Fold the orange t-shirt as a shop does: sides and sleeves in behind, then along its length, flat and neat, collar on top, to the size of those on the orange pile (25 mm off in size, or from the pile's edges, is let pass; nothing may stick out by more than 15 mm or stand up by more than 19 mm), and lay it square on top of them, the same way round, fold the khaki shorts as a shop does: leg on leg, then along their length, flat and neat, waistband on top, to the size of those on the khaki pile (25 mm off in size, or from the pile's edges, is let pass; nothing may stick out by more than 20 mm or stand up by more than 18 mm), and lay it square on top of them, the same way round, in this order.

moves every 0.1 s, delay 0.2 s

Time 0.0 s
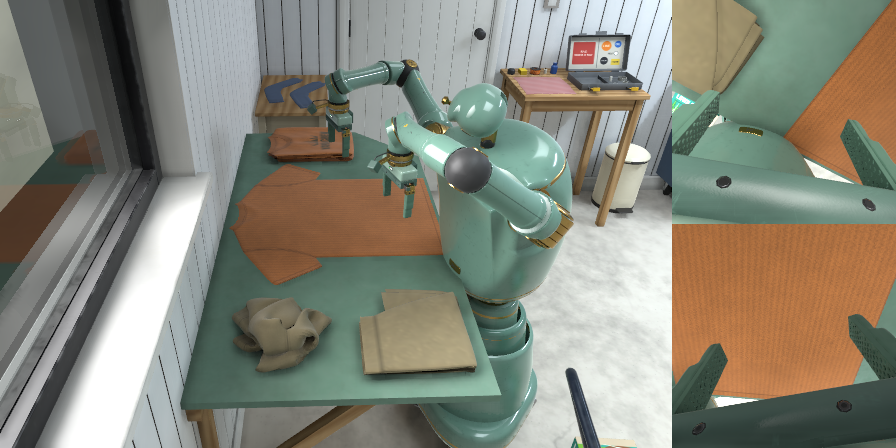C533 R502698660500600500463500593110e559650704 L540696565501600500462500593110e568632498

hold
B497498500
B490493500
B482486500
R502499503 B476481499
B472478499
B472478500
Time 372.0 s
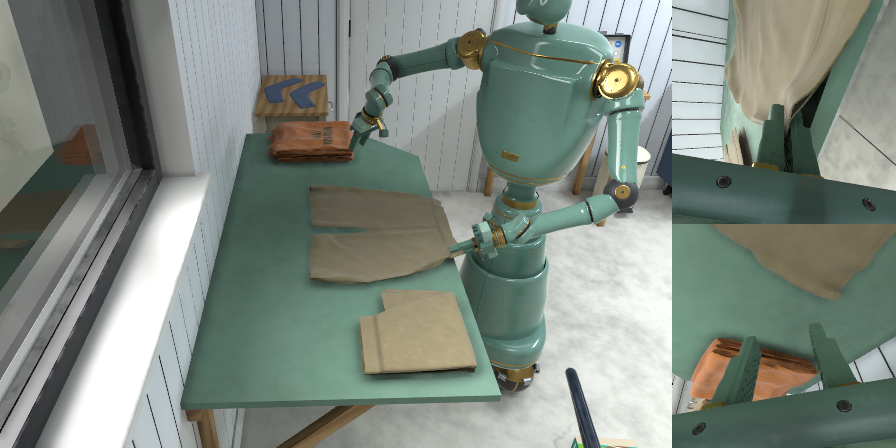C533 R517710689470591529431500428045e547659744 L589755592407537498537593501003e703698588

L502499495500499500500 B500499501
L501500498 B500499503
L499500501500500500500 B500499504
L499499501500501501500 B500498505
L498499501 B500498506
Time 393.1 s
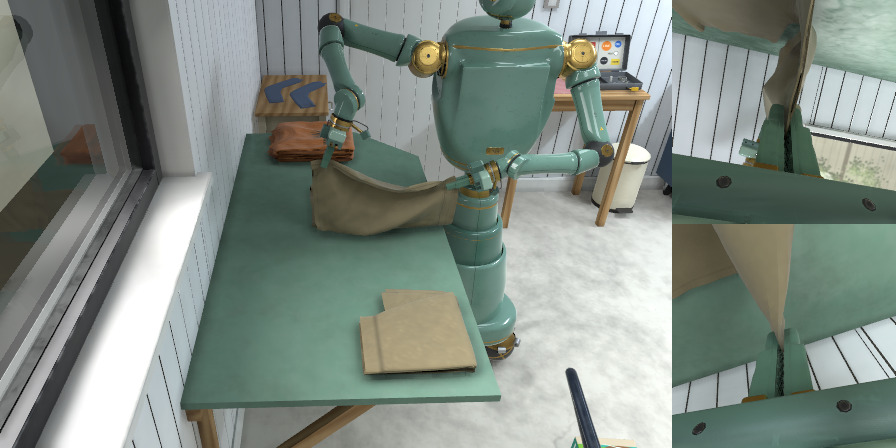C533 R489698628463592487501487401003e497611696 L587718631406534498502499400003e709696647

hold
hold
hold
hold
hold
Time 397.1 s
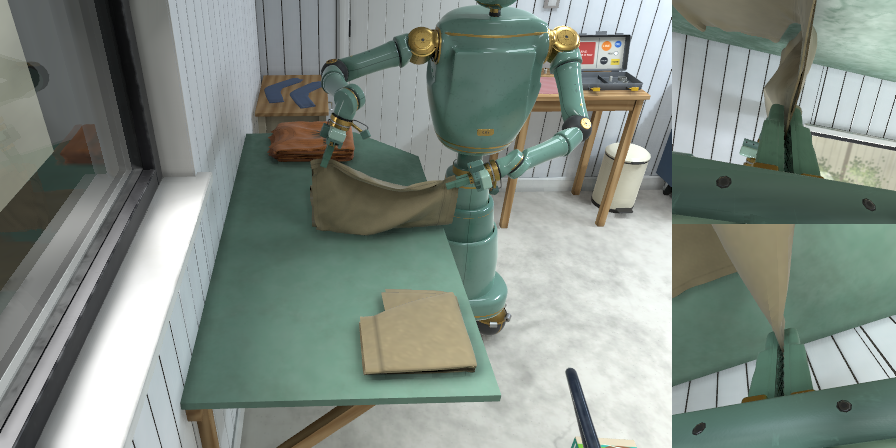C533 R489698628464592487502487401003e498651707 L587718632406534498502499400003e698686672

R500499488 L500499488 B487501500
R500500488 L500499488 B488501500
R501499490 L501499490 B490500500
R500499491 L500500491 B491500500
R500499491 L500500491 B491500500
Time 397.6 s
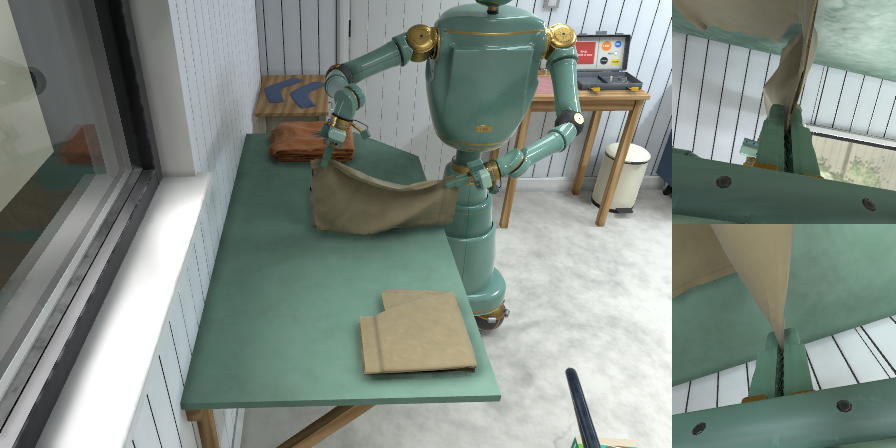C533 R489698628464592487502487401003e502655707 L587718632406534498502500400003e694685678

R500499493 L500499493 B492500500
R501499495 L500499495 B493500500
R500499495 L501500495 B494500500
R500499496 L501499496 B495500500
R500499497 L500499497 B497500500
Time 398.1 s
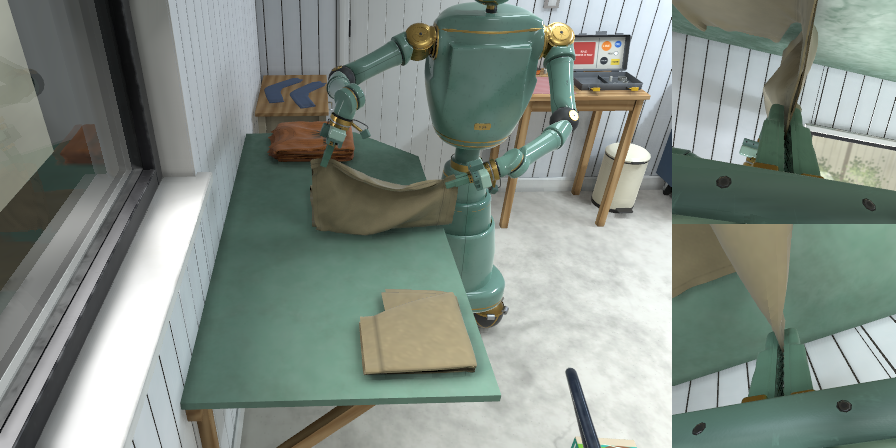C533 R489698629463592487502487401003e505657707 L587718633406534498502500400003e691683681

L500499498 B498500500
R500499499
hold
hold
hold
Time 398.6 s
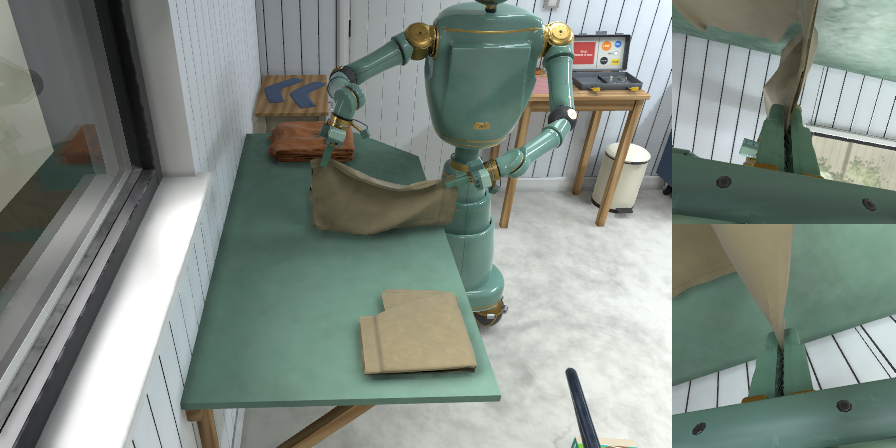C533 R489698629463592487502487401003e505657707 L587718632406534498502499400003e689683682

hold
hold
R500500509496500499500 L500500505494502500500
R500502517493500498500 L500501510489504500500
R500503524492499498500 L500501515487505500500
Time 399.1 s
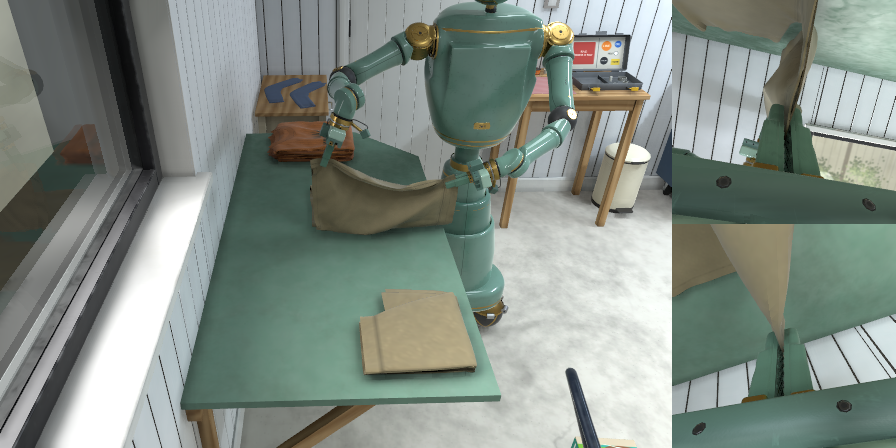C533 R489698629463592487502487401003e505657707 L587718632406534498502499400003e689683682

R500504527492499498500 L501502516487505500500
R500506530492500498500 L501504517487505500500
R500508531492500497500 L501504517487505500500
R500509533492499497500 L501505518488505500500
R501509533492499497500 L500506519487505500500
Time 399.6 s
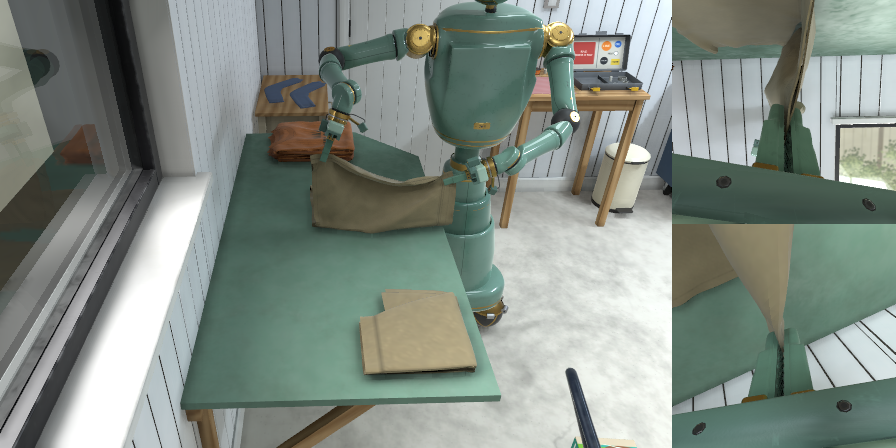C533 R488700642466590472502471404003e496647727 L587720640406534498493474404003e694686685

R501510533492499497500 L500506518487504500500
R500511532491499497500 L501507518487504500500
R500515531491499497500 L501508517486505500500
R500518531490499497500 L500511517485506499500
R499523531490499497500 L500514517484506499500
